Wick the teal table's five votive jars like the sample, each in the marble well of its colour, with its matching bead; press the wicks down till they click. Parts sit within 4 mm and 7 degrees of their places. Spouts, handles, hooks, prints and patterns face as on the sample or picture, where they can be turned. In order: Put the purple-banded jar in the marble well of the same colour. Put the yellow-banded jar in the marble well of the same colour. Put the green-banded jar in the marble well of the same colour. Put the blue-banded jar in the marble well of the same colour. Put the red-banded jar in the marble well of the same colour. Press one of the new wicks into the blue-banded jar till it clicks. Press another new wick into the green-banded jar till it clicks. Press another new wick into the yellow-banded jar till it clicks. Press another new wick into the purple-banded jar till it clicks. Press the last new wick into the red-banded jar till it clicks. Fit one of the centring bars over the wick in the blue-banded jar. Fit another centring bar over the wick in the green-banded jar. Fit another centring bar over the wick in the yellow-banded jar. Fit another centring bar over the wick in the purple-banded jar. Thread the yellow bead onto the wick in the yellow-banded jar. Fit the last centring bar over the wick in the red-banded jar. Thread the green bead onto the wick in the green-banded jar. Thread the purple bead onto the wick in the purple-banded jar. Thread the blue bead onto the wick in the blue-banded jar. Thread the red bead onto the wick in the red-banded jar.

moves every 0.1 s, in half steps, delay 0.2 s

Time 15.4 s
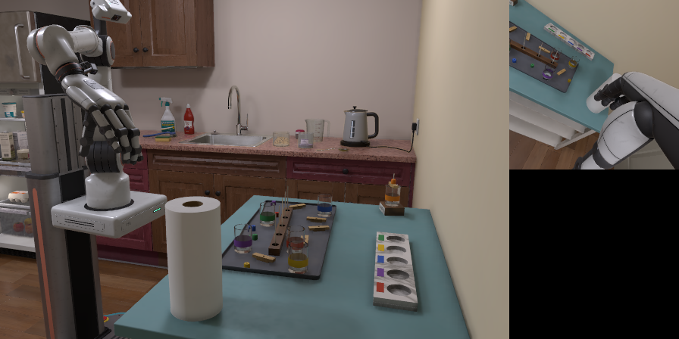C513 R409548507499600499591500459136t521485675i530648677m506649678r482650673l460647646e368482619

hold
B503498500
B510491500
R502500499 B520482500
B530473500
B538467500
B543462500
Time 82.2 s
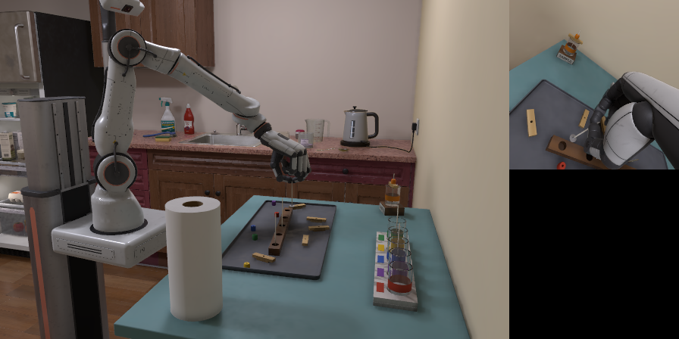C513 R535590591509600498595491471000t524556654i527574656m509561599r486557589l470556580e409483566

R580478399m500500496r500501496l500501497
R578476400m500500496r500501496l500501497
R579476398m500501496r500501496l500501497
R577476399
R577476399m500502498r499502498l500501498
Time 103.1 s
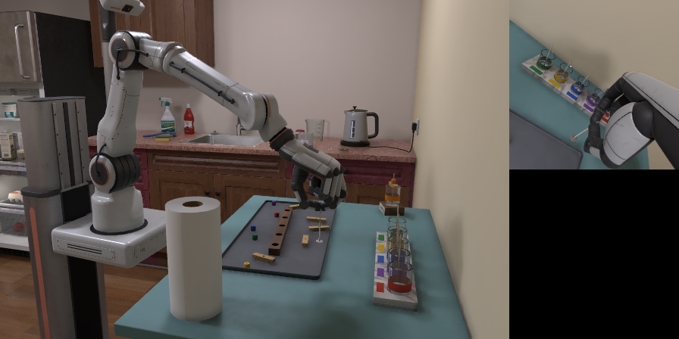C513 R545583493508600497596492474000t524556654i527574656m509564590r486560580l469559572e421487546

R588474415499508496500
R589476413497508497500
R584484419497508497500
R578494424
R562516440496504495500
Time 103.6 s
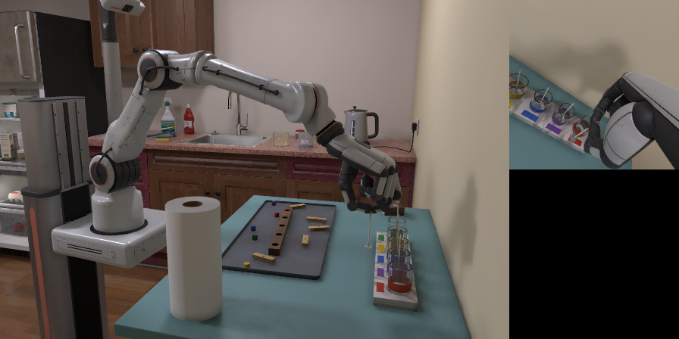C513 R569577470507600497594492467000t524556653i527574656m509564589r485561579l469559572e443502531

R539544462496504495500
R517562486
R505566496
R500552500
R498526501
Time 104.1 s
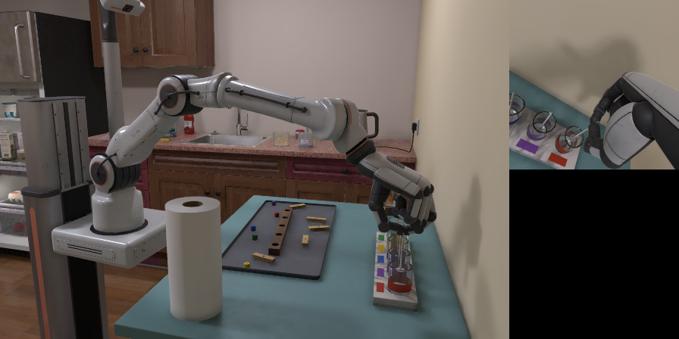C513 R578587461508600496593491465000t524556653i527574656m509564589r485561579l469559572e453514525

hold
hold
hold
R497508505
R495518507
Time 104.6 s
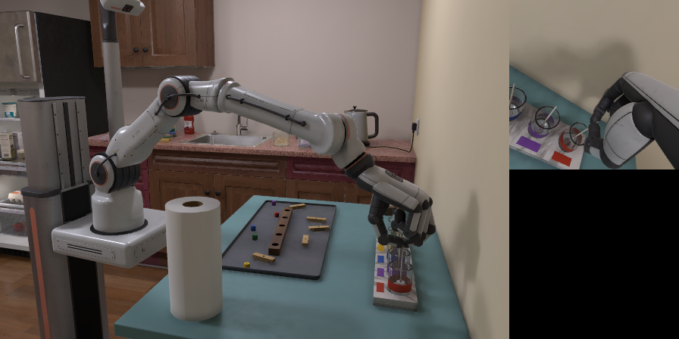C513 R578593460509599495593490465000t524556653i527574656m509564589r485561579l469559572e453515524

R497524505
R497522503
R498520501t503510495i501491495
R498514501
hold
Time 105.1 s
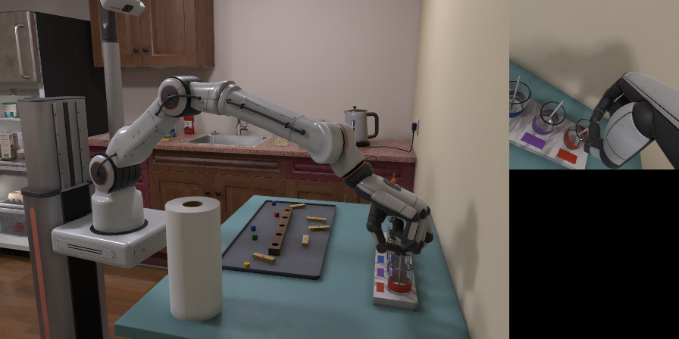C513 R578598461509599495593490465000t524556653i527574656m509564589r485561579l469559572e453515524

hold
hold
R497498503
R497492503
R498490501
hold
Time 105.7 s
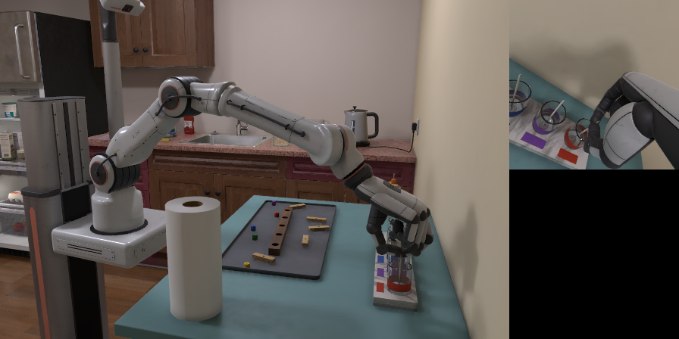C513 R578598461509599495593490465000t525556653i527575656m509564589r485561579l469559572e453515524

hold
hold
R497500500
R497504500t502508497i501493497
R497502500t501503499i501498499
Rt500499500i500501500
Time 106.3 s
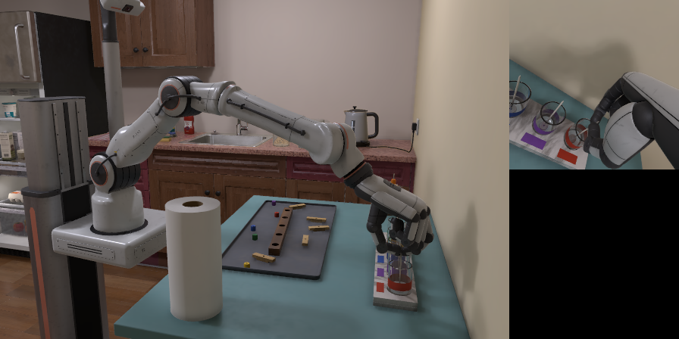C513 R578598461509599495593490465000t525556653i527575656m509564589r485561579l469559572e453515524

R497496500t500499500
Rt500498499i500501499
R498494501t500498499i499502499
R498490501t500494501i499507500m500499503r500499502l500499502
R498474501t500493501i499509500m500498508r500500505
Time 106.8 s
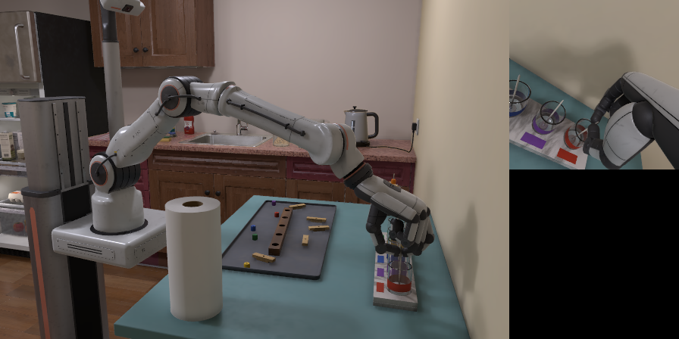C513 R578598461509599495593490465000t525554654i527577656m509564589r485561579l469559572e453515524

R495460504t500496501m500499508r500499506l501497507
R485456523501500502500t500498500i500503500m500500509r501495506l501499504
R473466546503498503500t500498500i500502500m500500508r500496506l501498507
R460488570501496504500t500496500i499503500m499500507r500499507l501499506
R448508591502494506500m499500503l501499505
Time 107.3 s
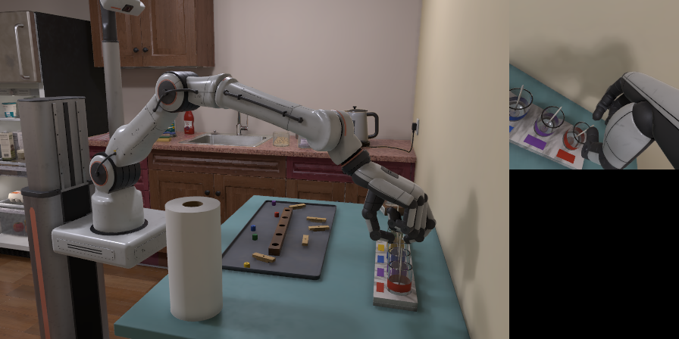C513 R576590465509600496593491465005t525547654i525586656m509562600r486557587l469557578e451512526

R444524602504494507500m500500502r500500503
R445530599502494509500r500500501
R445534599503494510500
R445532599505494509500
R444532602505494509500
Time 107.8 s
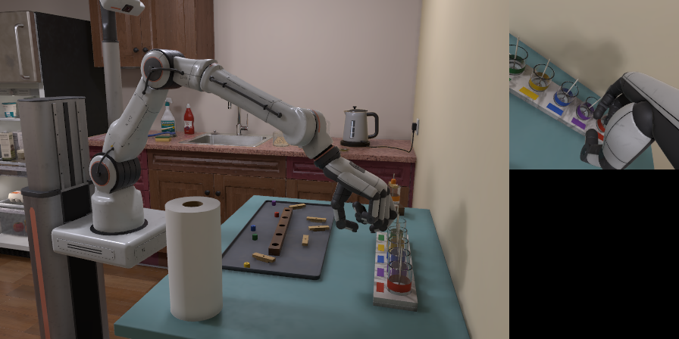C513 R562595489504600497595495470010t525544654i525589656m509562605r486557594l470555584e440498538

R445532599503494510500
R445532599503492510500
R443532600503492510500
R445532599502494509500
R448532593504496507500
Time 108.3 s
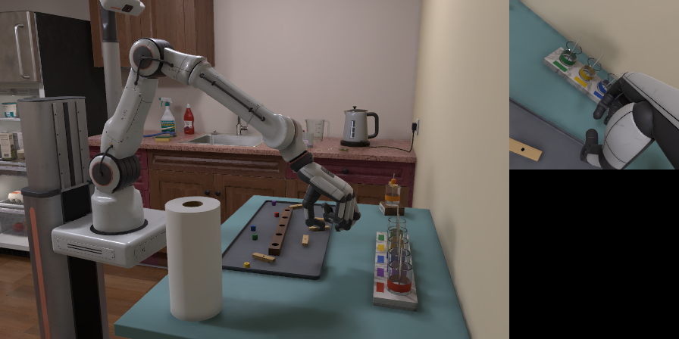C513 R547604516497600500597503476010t525544654i525589656m509562605r486557594l470555584e430490548

R460530573502496506500
R470528554
R485516528503498503500
R494504508
hold
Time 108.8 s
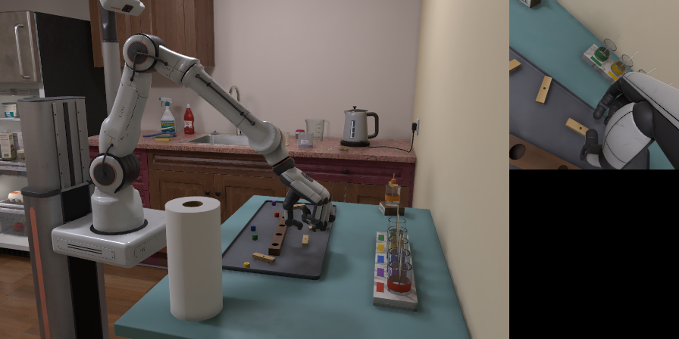C513 R536612536493600500597507479011t525544654i525589656m509562605r486557594l470555584e424487555

hold
R500516506
R499532508
R500538506
R500532503t500503500i500498500
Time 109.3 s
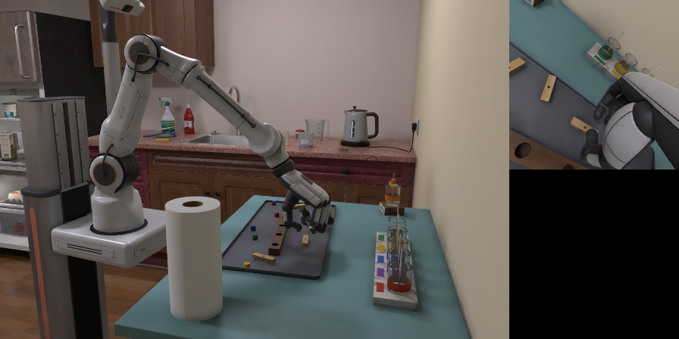C513 R536615537492600501597509479011t525544654i525589656m509562605r486557594l470555584e425487555

R498518501t500505500i501496500
R497504500t500505500i501496500
Ri501495500
Rt500502500i500496500
Rt500502500i500496500
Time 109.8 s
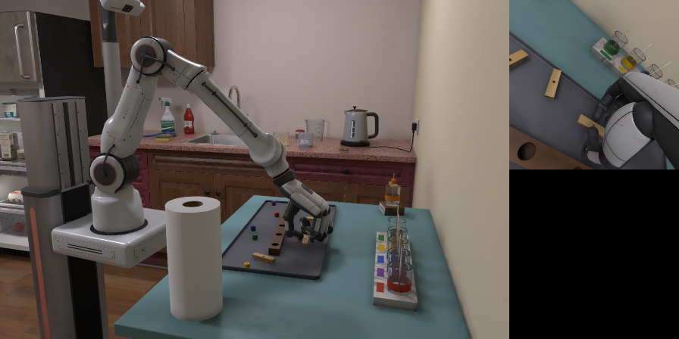C513 R536620538492600501597508479004t525548654i526586656m509562605r486557594l470555584e429489554

Rt500503500i500495500
Rt500499500i500499500
Rt500501499i500498499m500500498r500500499l500500499
Rt500503498i500498498m500499495r500500496l501500496
R499496498t500505498i500496498r500500496l501501496
R508480491t500504499m500500495r500500496l501501496
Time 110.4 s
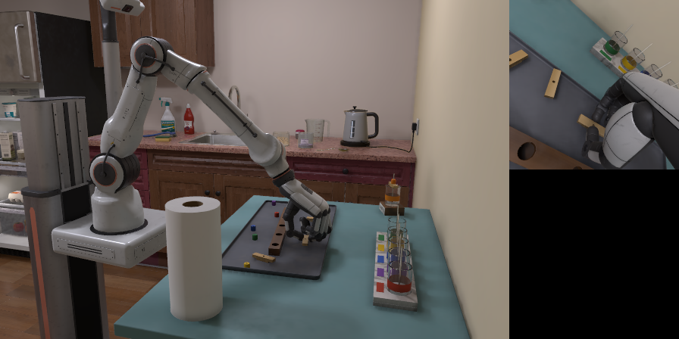C513 R536620538492600501597508479001t525549654i526582657m509562604r486557593l470555584e429489554

R523462481499502498500i501496498m500500495r500500496l501501496
R547450463500504497500t501505498m500500496r500501496
R569446445502504499500m500500496r500501496l500501497
R581446435500506500500m500500496r500501496l500501497
R587444432499506498500m500500496r500501496l500501497
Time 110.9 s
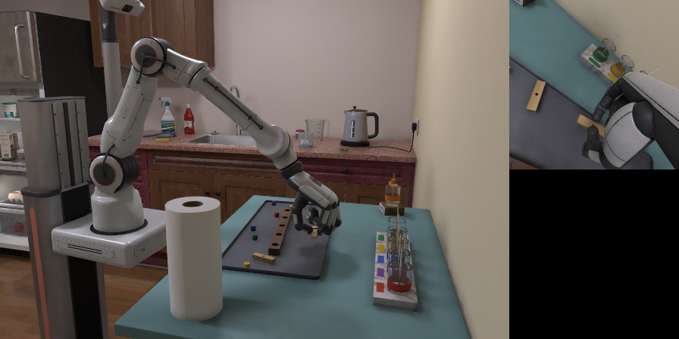C513 R544612532493600501597507477000t525550655i526582656m509561596r486557586l470557577e429489553

R584444432497506497500m500501497l500501497
R584444432499506496500m500501497r499502498l500501498
R587444430498506494500
R585446434498506494500m500502498r499502498l500501499
R579448439499506496500
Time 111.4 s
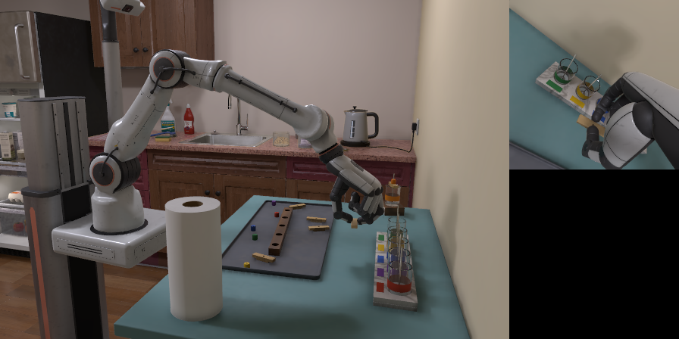C513 R568598514493600502596507472001t525550655i526582656m509562590r486559581l469559573e443498546

R572454442497504497500
R558470454497504497500
R540484469
R521494482
hold
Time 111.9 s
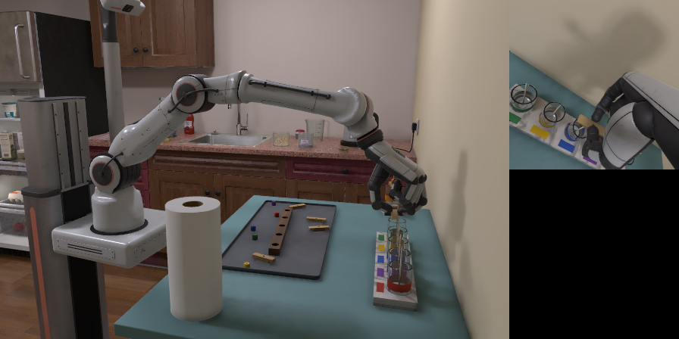C513 R587587499494600501595506468001t525550655i526582656m509564589r486560580l469560572e459514539

hold
hold
R499510498
R499526498
R499532498
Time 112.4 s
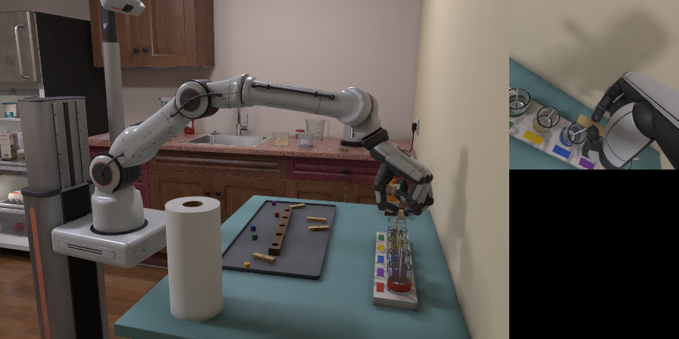C513 R589587498495600501595505468001t525550655i526582656m509564589r486560579l469560572e461517537

R498528501
R497532500
R497540500
R497542500
R497536500t500504499i500497499
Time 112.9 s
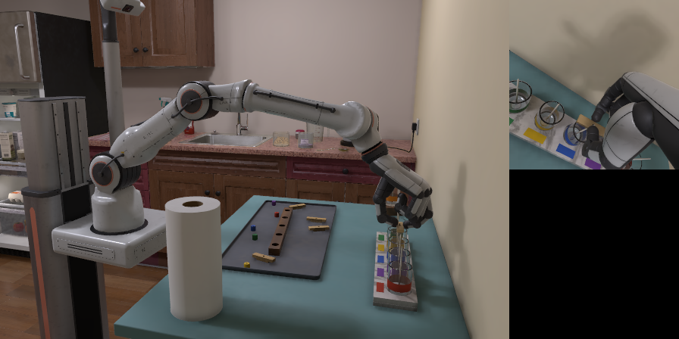C513 R589596497495600501595505468001t525550655i526582656m509564589r486560579l469560572e462518537

R497518500t500501500i500499500
Rt500499500i500501500
Rt500498500
R499498498i500502500
R500494500t500497500i500503500
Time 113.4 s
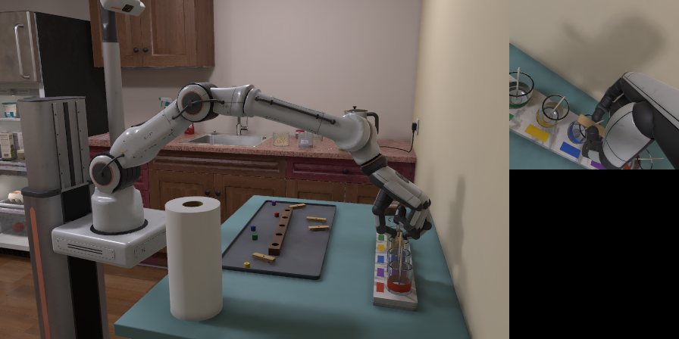C513 R589603497495600501595505468002t525549655i526582657m509564589r486560579l469560572e463519537

R497490500t500494500i499507500m500499503r500499502l500499502
R496474501t500496500m500499508r501496504
R496452501m500499508r500498508l501497507
R495436507500496500500m500500509r500499506l502496506
R491438521500490500500m499500508r500500504l501498507
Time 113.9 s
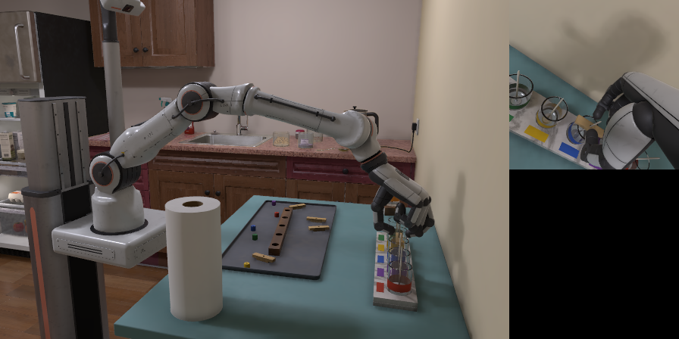C513 R589599497495600501595505468011t524544655i525589657m509563594r486557583l468558574e462519537

R477458551500478497500m499499507r500500503l501500505
R463484583500466497500m500500503r500500503l500501504
R454506601499454496500m500500502r500500503l500500503
R452520608500446494500r500500503
R451528609502442496500r500500503
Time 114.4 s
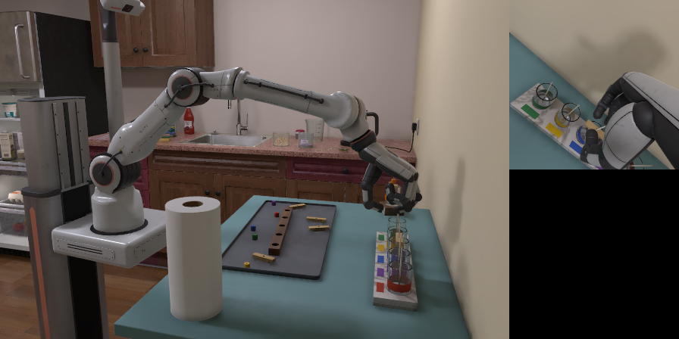C513 R584589511497600499599503487011t524544655i525590657m509562604r486557591l469556584e456509541

R452526605503440497500l501500500
R452526605505438496500
R452528605507438496500
R454528607507438496500
R454528607506438498500
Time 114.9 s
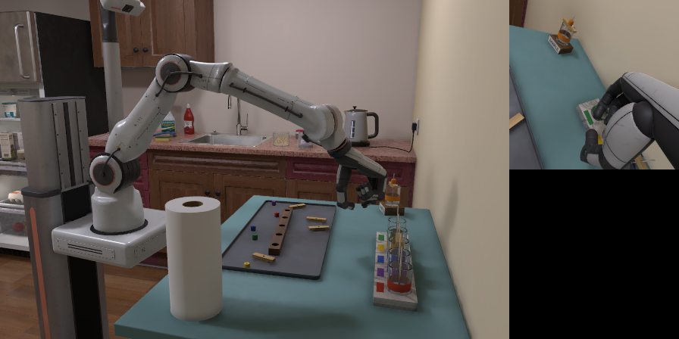C513 R572596539503600498591498541011t524544655i525590657m509562605r486557594l470556585e447500547

R452528608506438498500
R452530608507440499500
R454532604507446499500
R456534600508452501500
R463538578507464502500
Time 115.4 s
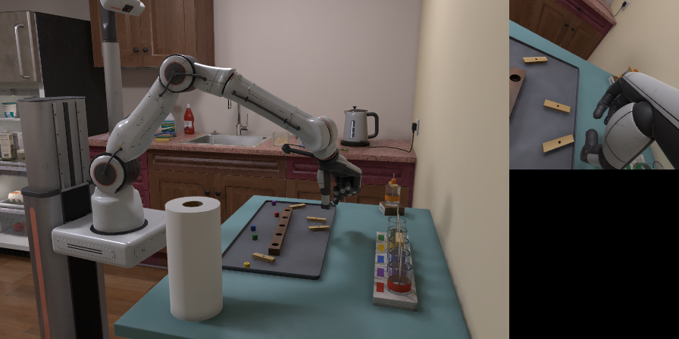C513 R560604568505600503555495583011t524544655i525590657m509562605r486557594l470556585e448501551

R476536549504476502500
R487524524504488502500
hold
hold
hold
